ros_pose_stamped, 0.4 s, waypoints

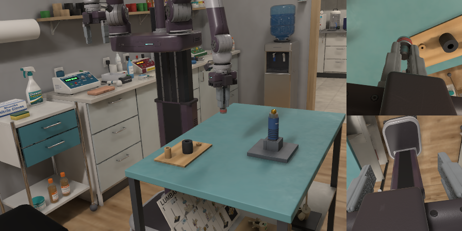R 344 -66 444, 0 0 -100, 0 -100 0, 94. L 308 511 194, 0 -1 -100, 80 -60 1, 14. Base. Camera 1405 1013 537, -79 -53 -30, -53 84 -7
right_pose: {position: {x: 0.3438, y: -0.0659, z: 0.4442}, orientation: {x: 1.000, y: 0.000, z: -0.001, w: 0.000}}
right_gripper: {position: 0.0940}
left_pose: {position: {x: 0.3077, y: 0.5105, z: 0.1941}, orientation: {x: 0.895, y: 0.446, z: 0.000, w: 0.004}}
left_gripper: {position: 0.0138}
base: {forward: 0.0000, left: 0.0000, turn_left: 0.000}

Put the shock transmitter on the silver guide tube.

right_pose: {position: {x: 0.3440, y: -0.0657, z: 0.4442}, orientation: {x: 1.000, y: 0.000, z: 0.000, w: 0.000}}
left_pose: {position: {x: 0.2709, y: 0.6222, z: 0.2241}, orientation: {x: 0.895, y: 0.446, z: -0.001, w: 0.000}}
left_gripper: {position: 0.0000}
base: {forward: 0.0000, left: 0.0001, turn_left: 0.000}
